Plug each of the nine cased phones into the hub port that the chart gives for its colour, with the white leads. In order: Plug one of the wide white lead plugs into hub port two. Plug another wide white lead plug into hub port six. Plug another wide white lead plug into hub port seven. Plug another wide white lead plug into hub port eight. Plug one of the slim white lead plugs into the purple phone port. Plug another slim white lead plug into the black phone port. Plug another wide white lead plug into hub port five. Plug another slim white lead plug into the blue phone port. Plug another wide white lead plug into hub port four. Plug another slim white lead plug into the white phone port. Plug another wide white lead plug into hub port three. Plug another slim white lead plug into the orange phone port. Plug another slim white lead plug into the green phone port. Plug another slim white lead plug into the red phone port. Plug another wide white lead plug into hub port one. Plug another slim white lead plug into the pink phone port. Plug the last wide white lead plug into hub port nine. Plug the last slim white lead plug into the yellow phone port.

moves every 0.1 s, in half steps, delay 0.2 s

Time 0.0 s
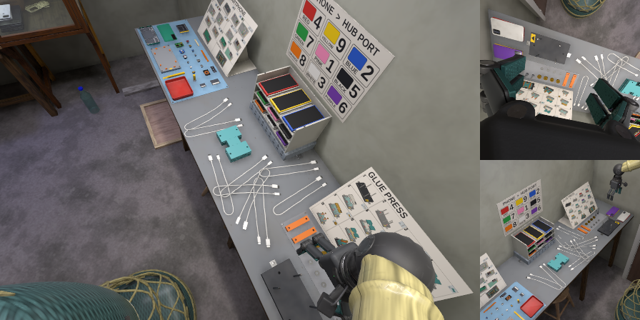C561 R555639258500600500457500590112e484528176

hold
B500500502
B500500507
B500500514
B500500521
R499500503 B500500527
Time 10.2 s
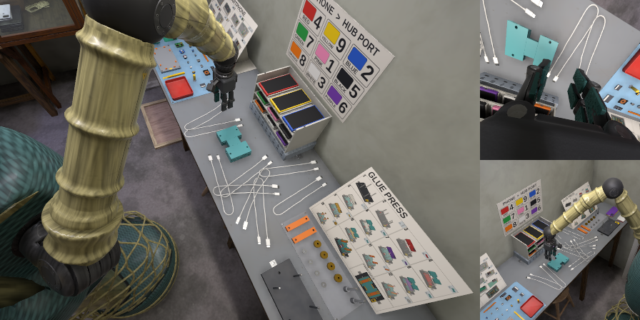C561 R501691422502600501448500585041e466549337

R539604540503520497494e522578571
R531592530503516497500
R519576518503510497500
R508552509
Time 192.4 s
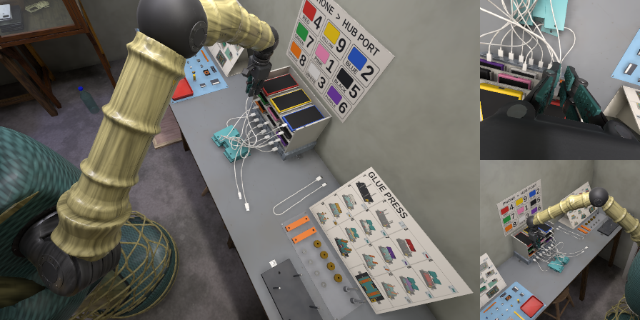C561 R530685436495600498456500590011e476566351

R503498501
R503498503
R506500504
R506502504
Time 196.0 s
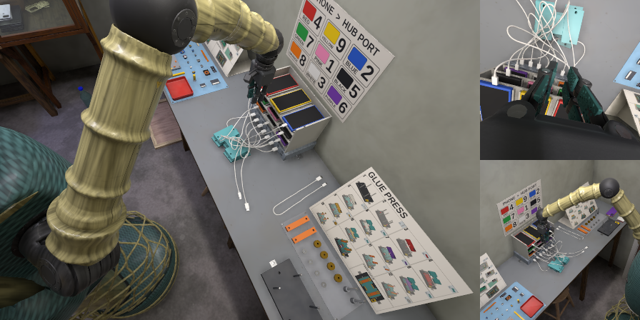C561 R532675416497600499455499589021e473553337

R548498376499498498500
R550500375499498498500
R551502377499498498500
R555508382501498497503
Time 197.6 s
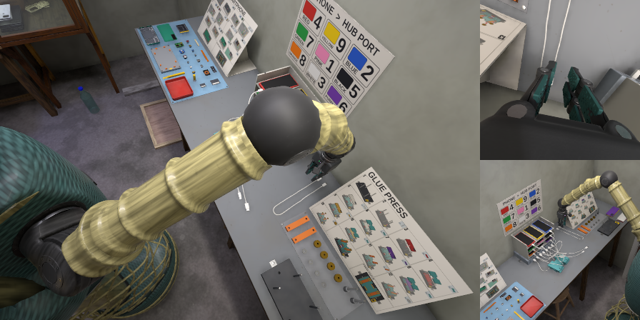C561 R594711355502600501449500586024e520572305

R511548504501500497500
R502528504
R499512503
hold
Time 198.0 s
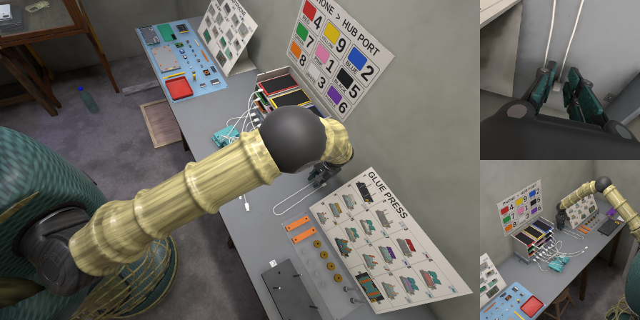C561 R602727356503600502449500586024e528585308

R498498501
hold
hold
hold
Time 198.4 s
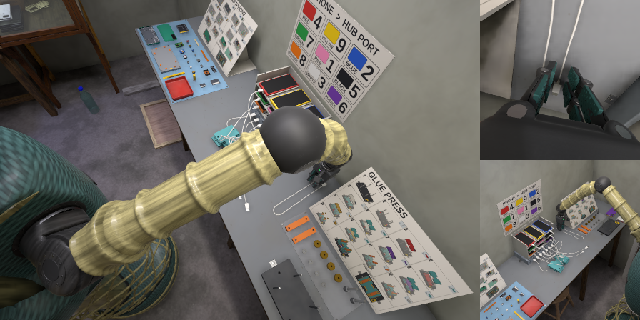C561 R602728356504600502449500586024e528586308

R501500502500494500500
R504504505500486500500
R503506503500488500500
R503508501
R498508501
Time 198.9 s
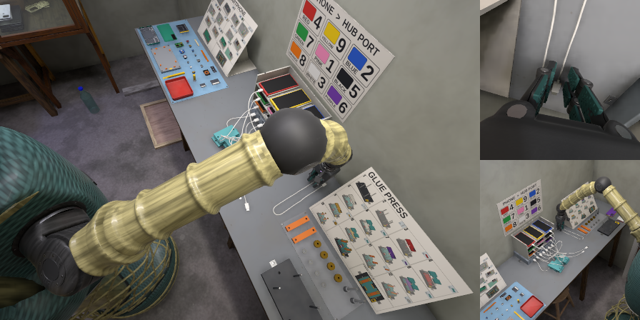C561 R603729356504600502445500583024e529586308

R498508501
R498506501
R500508500
R498508501
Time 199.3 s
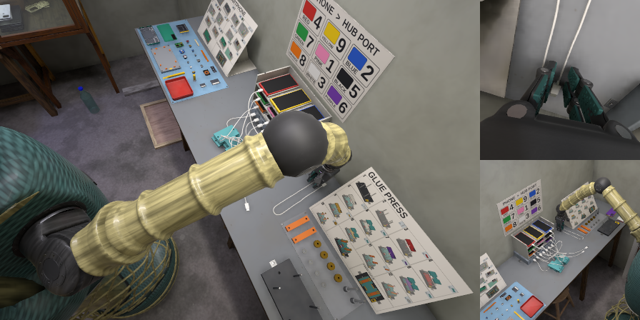C561 R603731356503600502443500582024e530588308

R498508501
hold
hold
R498506501500500500490
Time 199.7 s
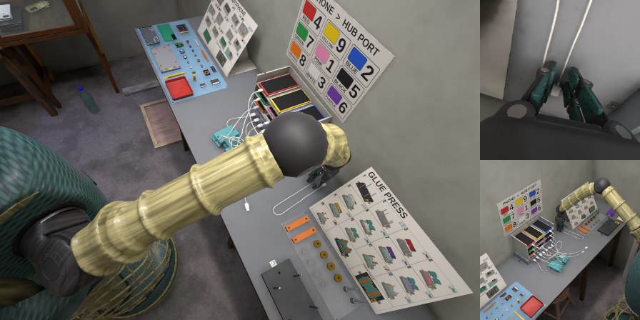C561 R603732356503600502443500582024e530589308

R497506499500500500490
R497506499499500498490
R499504498499500498492
R500504500500498500492
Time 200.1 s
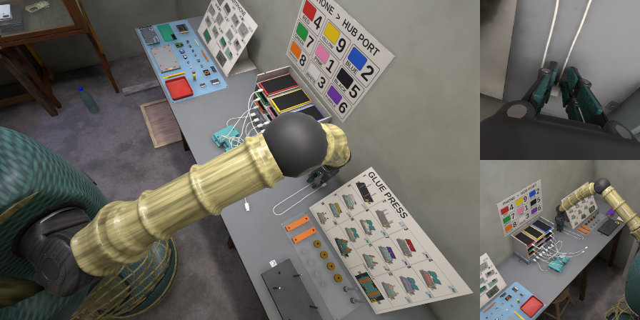C561 R603732357503600502443500582016e531589308

R499504498500498500492
hold
hold
R500484500
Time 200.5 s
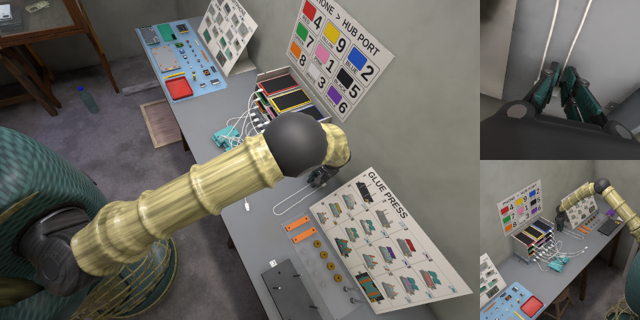C561 R603732357503600502442500582015e531589308

R497460499
R479426498502502499500
R456406495
R425412489
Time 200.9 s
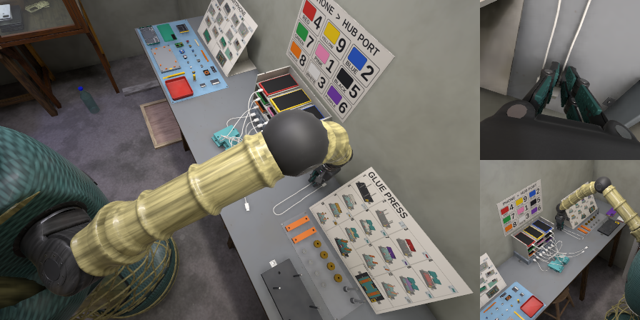C561 R603727356504600503442500582015e529586307

R399432488498502501500e434412483
R384450485498504501500e429416488
R379460483e426422491
R376462482500502500500e422428493
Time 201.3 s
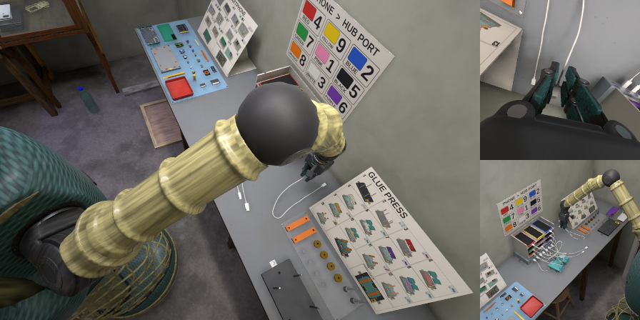C561 R585710354505600503444500583015e517568303

R375462483e420430492
R373462488498504501500e418436497
R374464496e416442502
R377468513501502502500
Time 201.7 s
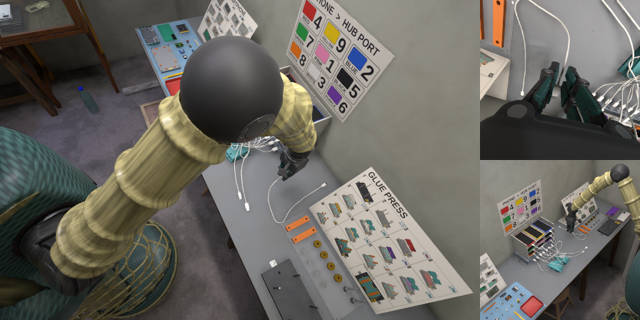C561 R559702350506600504445500584015e500552301

R380472531501504502500
R385476552
R393478571500502500500
R403484586500502500500
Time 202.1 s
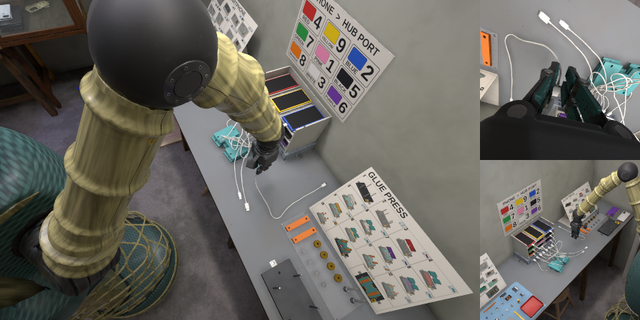C561 R533695354506600504448500585015e482540303

R411486596501504502500
R419490603
R425494607503502501500
R434502612502502499500
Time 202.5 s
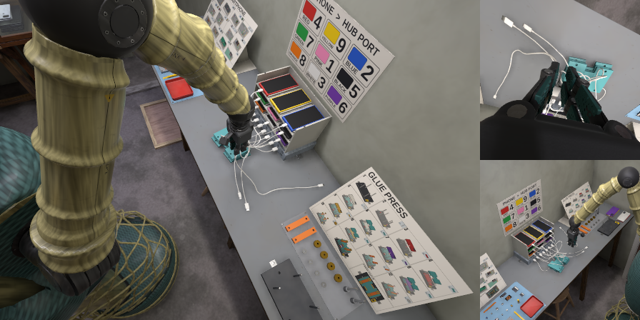C561 R513692372507600503450501586015e464537315

R442508617502504499500
R453516621
R463522625503502501500
R477528626503502501500
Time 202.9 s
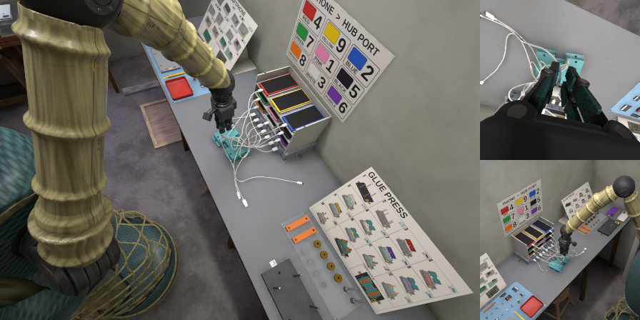C561 R499692396508600503452501588015e452541330

R487534626502504499500
R499542623
R515550618504502498500
R539564594504502498500
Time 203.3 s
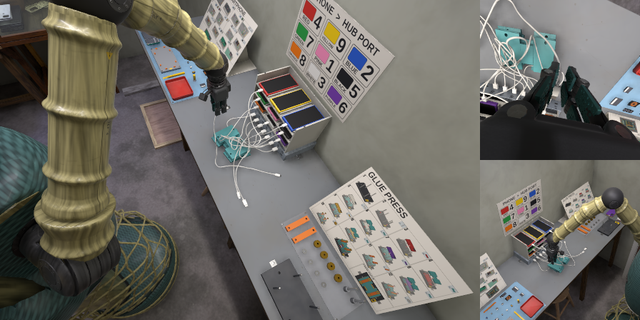C561 R495699423508600503454501589015e448552348

R564574566504502498500
R582580538504502498500
R588578520
R576570515502502499500
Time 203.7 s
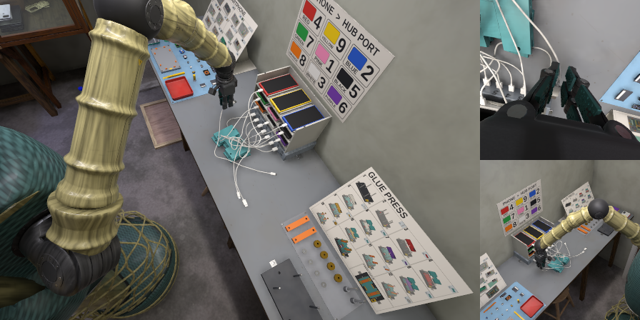C561 R503710439508600503455501589015e455568364

R559558515
R541542513
R524526509
R511512504
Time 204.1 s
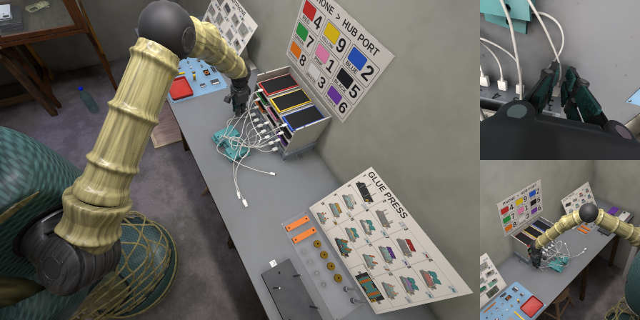C561 R519725443508600504456500590015e468583370

R503502503
hold
hold
hold
R503500501
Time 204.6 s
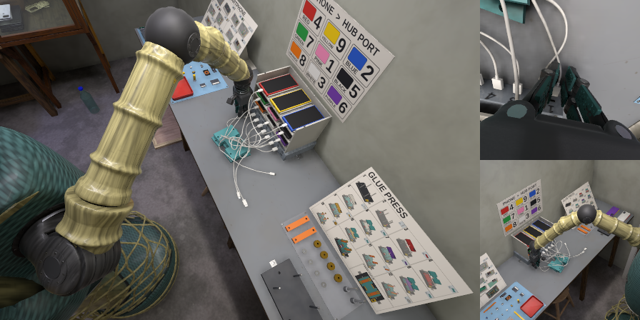C561 R522729445509600504456500590015e470586371

R503500503
R506500504
hold
R503500501
R503500503
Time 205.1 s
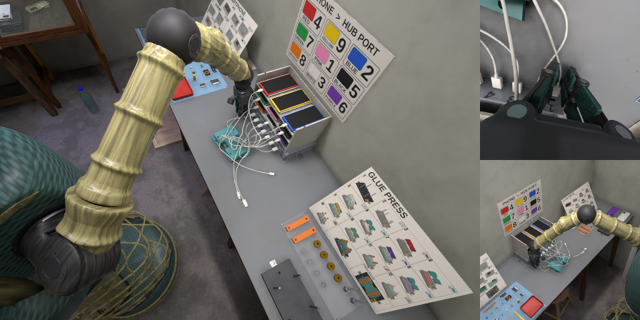C561 R523729445509600504456500590015e471587371

R505498502
R505498502
R505498502
hold
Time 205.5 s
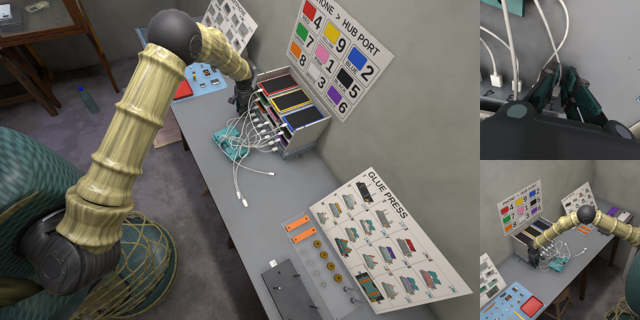C561 R524729446509600504456500590015e471588371

R503498503
hold
hold
R503498501
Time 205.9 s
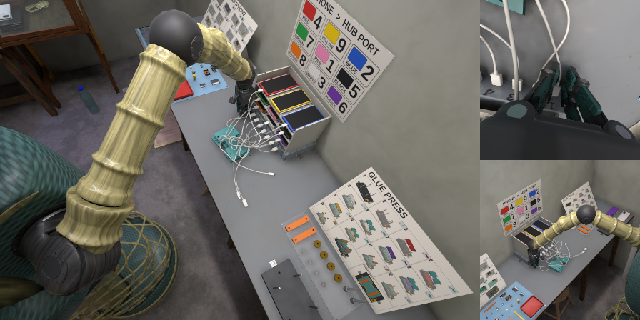C561 R524729446508600504456500590015e472588371

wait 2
R505498502
R506498504
R509498505
R511498506
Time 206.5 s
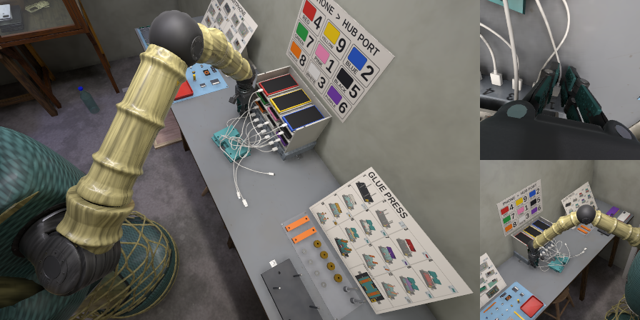C561 R525729446508600504456500590015e472588371

R513498505
R514498507
R515498509
R511498506
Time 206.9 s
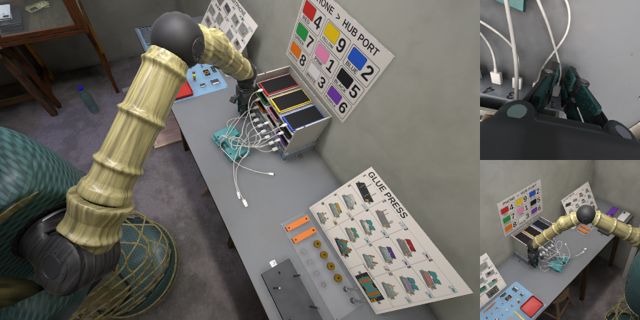C561 R525729446508600503456500590015e473589371

R509498505
hold
hold
R503500501
R497500499
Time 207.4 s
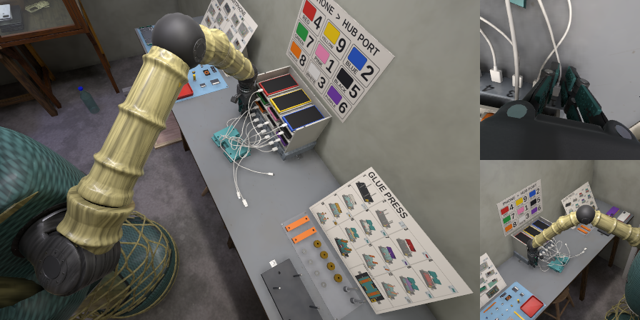C561 R526729447507600503456500590015e473590371

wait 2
R497498499
hold
R497498499500500500510
hold
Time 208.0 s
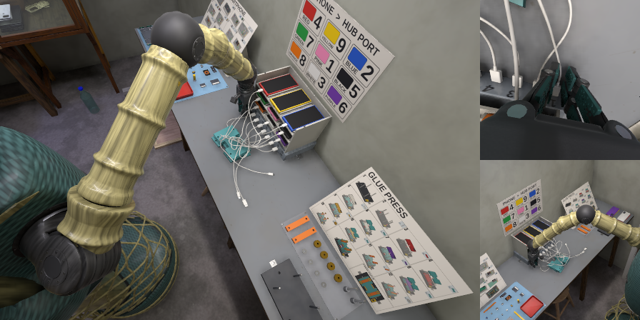C561 R526729447509600504456500590015e473589371

hold
hold
R492492497
R481478491
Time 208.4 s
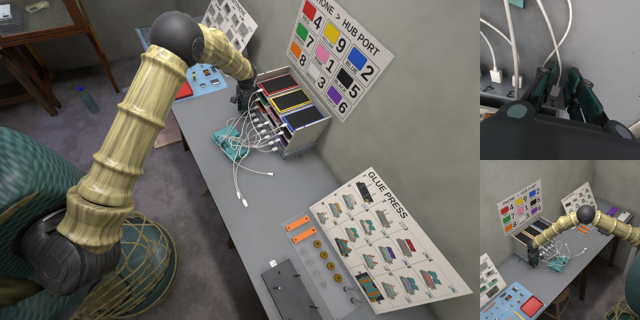C561 R526729447509600504456500590025e472589371

R460456485500502500500
R438438479500504500500
R430434480498504501497
R434446485498504501500e454448479
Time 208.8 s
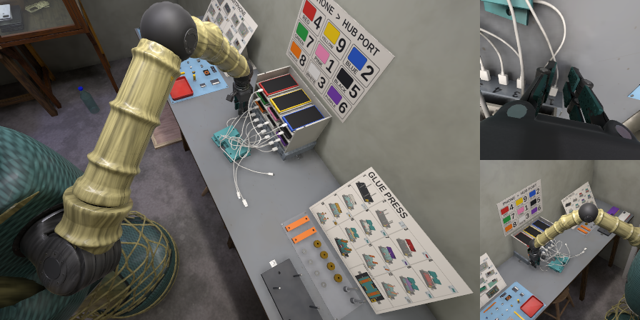C561 R520722444509600505457500590025e469583370

R446458487499506503500
R452466484499506503500
R453464464497508503500
R456458430498512505500
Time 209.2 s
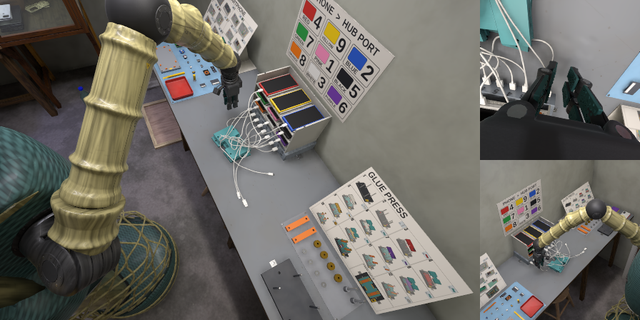C561 R508712441509600504460500591022e458571365

R469460409498514505500
R488472407498514505500
R500484419498512505500
R506492434497508503500
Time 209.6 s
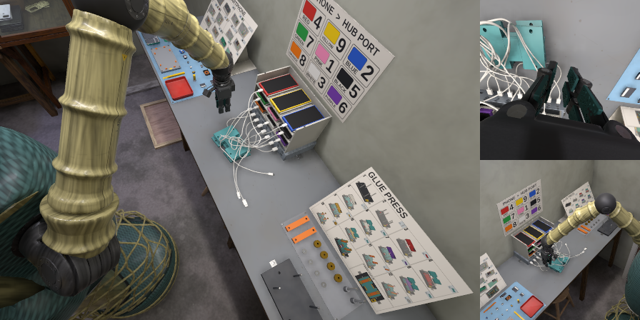C561 R499703425506600503468500595022e451559356

R512492429497508503500
R520490406497510503500
R533492387498514505500
R544496380498516505500
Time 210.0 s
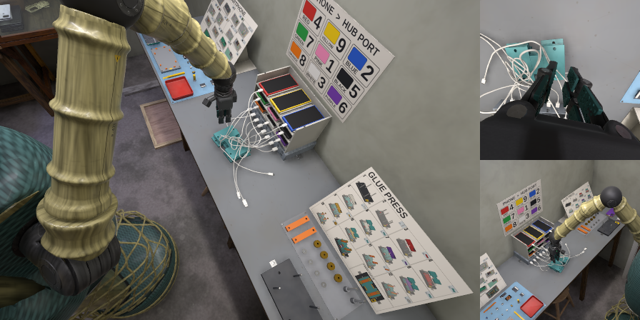C561 R500701412504600501474500597022e452552347

R552500390498514505500
R553504402497512503500
R549506422499510503500
R540506441499508503500
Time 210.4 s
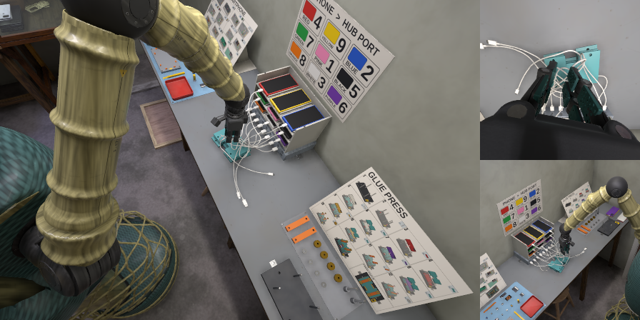C561 R511700385500600501485499599022e461546334

R544508446498508501500
R559512435496512502500
R571520432499514503500
R582530438500514504500
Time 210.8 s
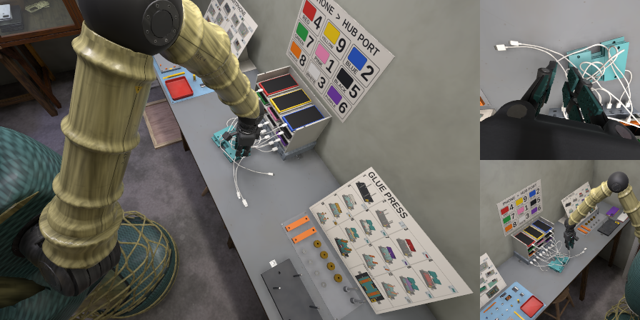C561 R521702371498600500492500600022e470545326

R576534458500510504500
R559534485499508503500
R548536505498506501500
R545544517500506500500
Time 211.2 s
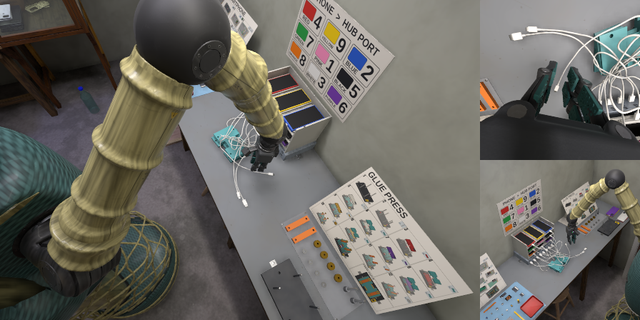C561 R537708360495600501501499600022e485549321

R541556519500506500500
R532570514
R520564511500502500500
R507546506
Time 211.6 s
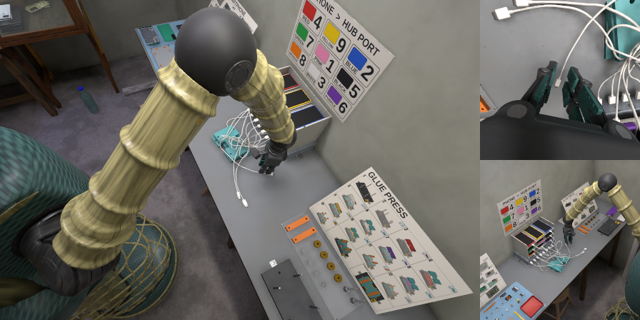C561 R547719363494600500506500600022e495559325

R501524502
R497508499
hold
hold
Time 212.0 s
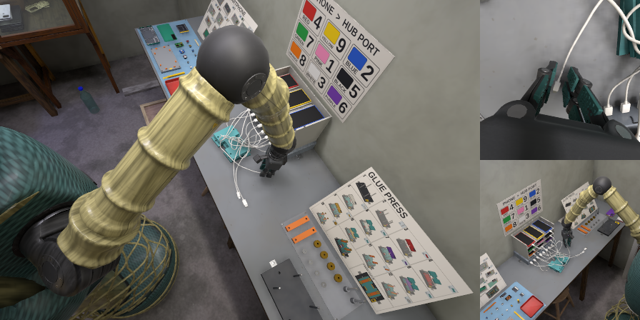C561 R548728364493600500506500600022e501567329

R498500501499502498500
R498504501499506498500
R496508502500508500500
R496510502
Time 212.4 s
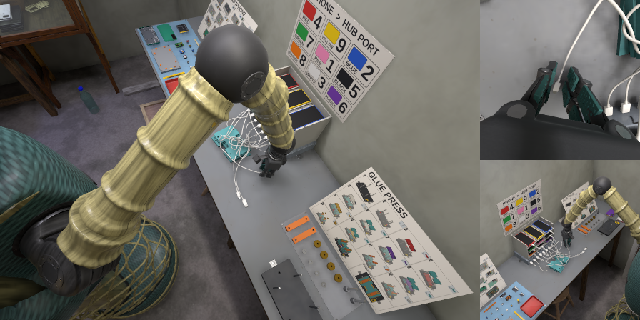C561 R548728364494600500508500600022e501567330

R498510501
R500510500
R500510500
R498510501
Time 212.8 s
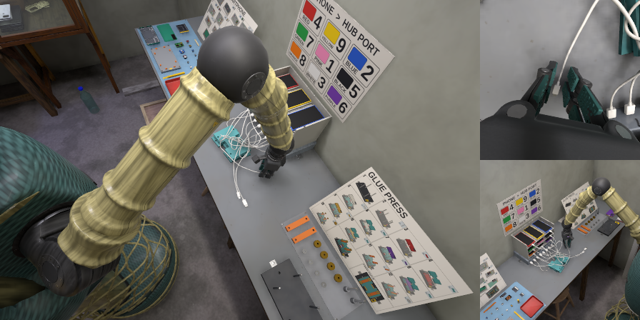C561 R548730364494600500510500599022e502568331

R498508501
hold
R500506500500500500500
R500506500500500500490
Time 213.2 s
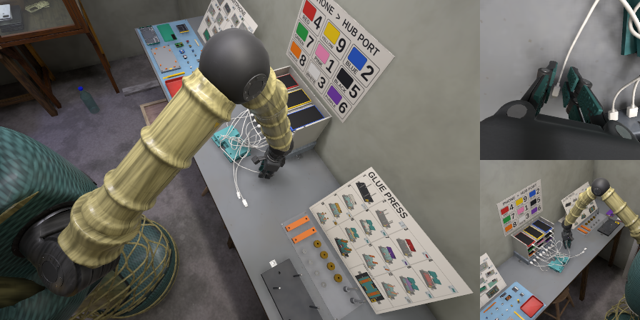C561 R548732364494600500510500599022e502569331

R500506500500500500490
R500506500501500502490
R499504498501500502494
R499504498498500501494
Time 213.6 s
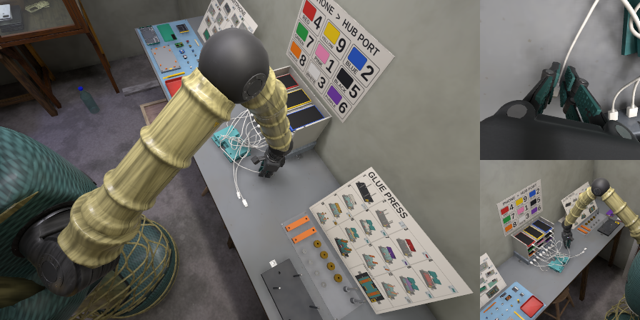C561 R548732364495600501510500599012e502569332

R500504500498500501494
R498504501
hold
hold
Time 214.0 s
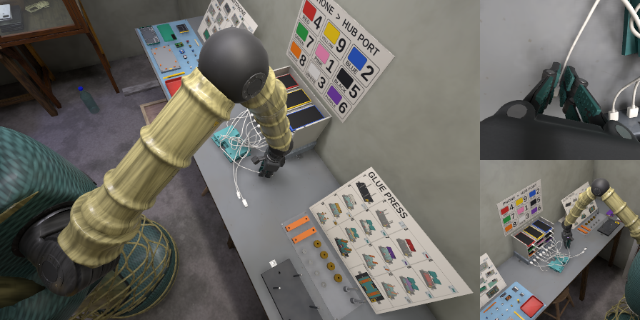C561 R548732364495600500510500599011e502569332

R500484500
R500458500
R498422501
R494394501
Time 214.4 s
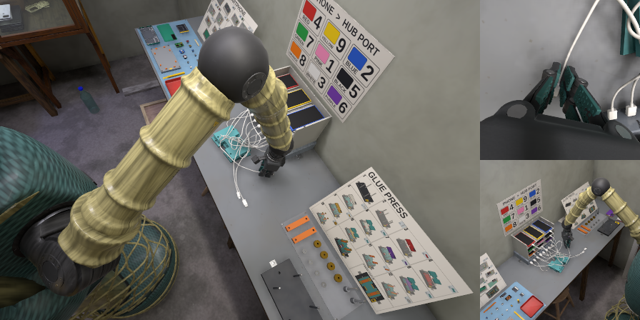C561 R548730364494600500510500599011e502569331

R486380508500496500500e441430460
R480382513500494500500
R475400518498492501500
R472420521498490501500
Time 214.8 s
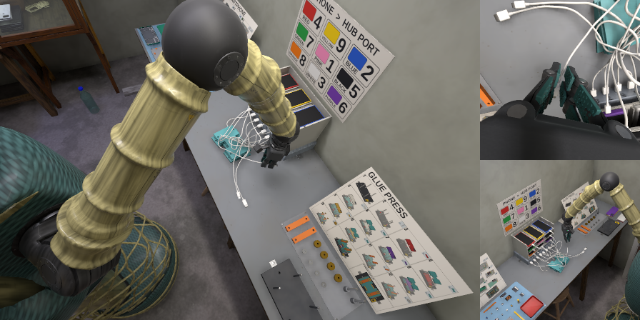C561 R546708365495600501509499600011e492556324

R474442520498490501500
R475452522501490502500
R471448539501486502500
R465438559500480500500
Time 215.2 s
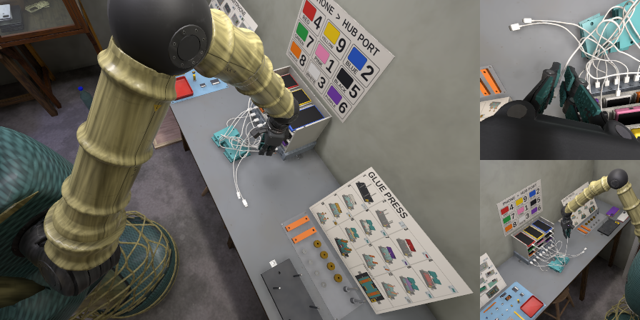C561 R541692369495600500502500600011e480546320

R463448575499476498500
R472466580500476500500
R484486568501480502500
R494498557501482502500
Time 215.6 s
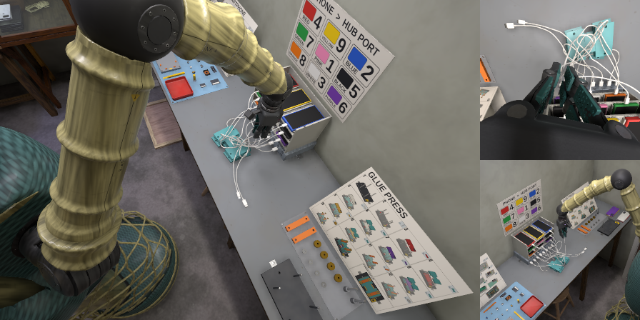C561 R534681380495600499489500599011e471542321

R494504566500480500500
R492510582502476499500
R499524581502478499500
R510538563502482499500
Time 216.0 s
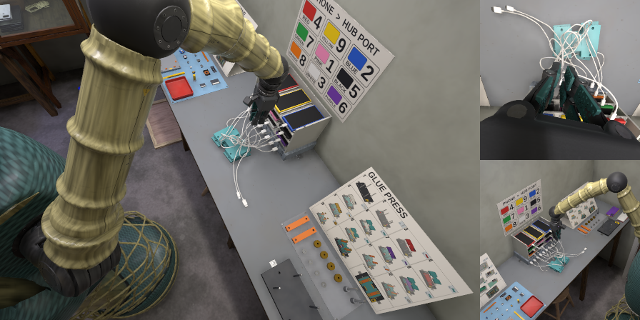C561 R532680397495600498471500596011e472546327

R518544540502486499500
R519544524502490499500
R524550520502492499500
R531556521
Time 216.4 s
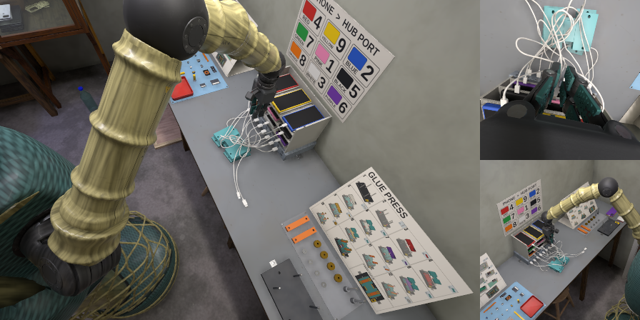C561 R534688409495600498459500591011e477554336

R529546516500496500500
R520528511
R509508505
hold
